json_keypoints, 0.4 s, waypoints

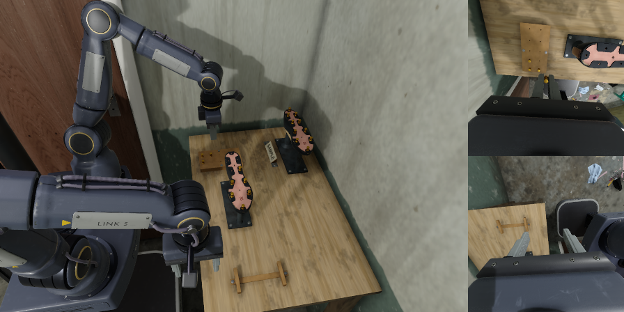R 356 -257 231, 0 0 -100, -100 0 0, 70. L 444 231 179, 0 0 -100, 0 -100 0, 8. Base. Camera 379 -559 869, 12 70 -71, 99 -16 1
{"right": {"points": [355.6, -256.5, 350.6, 400.4, -257.0, 230.6, 310.6, -257.0, 230.6]}, "left": {"points": [444.2, 231.1, 299.3, 444.2, 216.9, 179.3, 444.1, 245.3, 179.3]}, "base": [0.0, 0.0, 0.000]}

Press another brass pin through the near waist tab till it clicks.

{"right": {"points": [355.7, -256.6, 350.6, 400.6, -257.1, 230.6, 310.9, -257.1, 230.6]}, "left": {"points": [469.9, 147.2, 330.7, 469.7, 137.1, 210.7, 469.7, 157.5, 210.7]}, "base": [0.2, 0.0, 0.000]}
